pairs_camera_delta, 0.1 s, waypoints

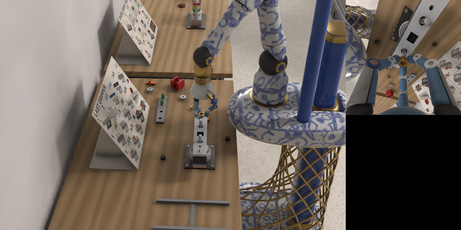R 109 -6 1858, 1 80 61, -100 -4 6, 18, tips 0 -17 146, 14 9 146, -15 8 146. Base. Camera 2142, -2 -80 -60

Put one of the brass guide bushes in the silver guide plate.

position x=+0 y=+1 z=+0 rotation rx=-0.3 ry=-0.1 rz=+0.0 grip=-14 thumb thumb_x=+0 thumb_y=+17 thumb_z=-9 index index_x=-21 index_y=-12 index_z=-14 middle middle_x=+21 middle_y=-13 middle_z=-13 | base forward=+0 left=+0 turn_left=+0.0
